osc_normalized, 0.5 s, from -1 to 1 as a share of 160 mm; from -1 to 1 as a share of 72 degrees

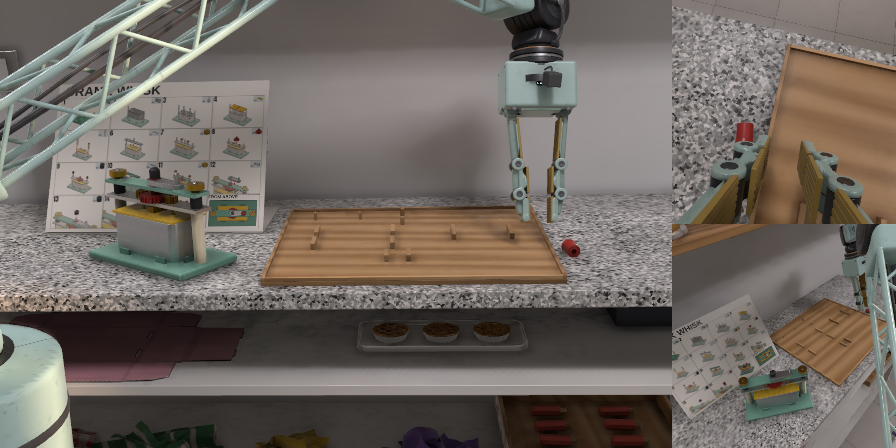R -71 -951 76, -26 22 -94, 59 81 3, 33. Base. Camera -1131 209 492, 79 -55 -27, -58 -81 -3

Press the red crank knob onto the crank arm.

[-0.170, -0.227, -0.071, 0.003, 0.017, -0.050, 0.63, 0.000, 0.000, 0.000]
